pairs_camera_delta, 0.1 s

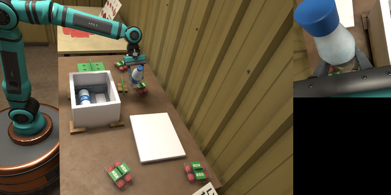R -56 -109 1037, 7 93 36, -93 19 -30, 56. Base. Camera 810, 15 -74 -65

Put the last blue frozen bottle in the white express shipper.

position x=-59 y=-25 z=-43 rotation rx=+12.4 ry=-1.2 rz=+2.2 grip=-10
